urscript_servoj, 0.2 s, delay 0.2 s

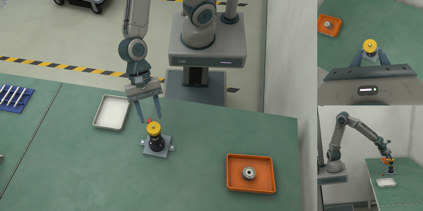R joints 65 23 47 114 23 24 115, 577 -141 967, 56 23 -80, 37 -93 0, 47. Torso joints 446. Camera 994 -4 1702, -53 -13 -84, -11 99 -8
servoj([1.1367, 0.4083, 0.8268, 1.9931, 0.3991, 0.4238, 2.0067])
rq_move(145)
set_torso([0.446])

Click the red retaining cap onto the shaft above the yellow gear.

servoj([1.3556, 0.4816, 0.9089, 2.2069, 0.4796, 0.2521, 1.7827])
rq_move(176)
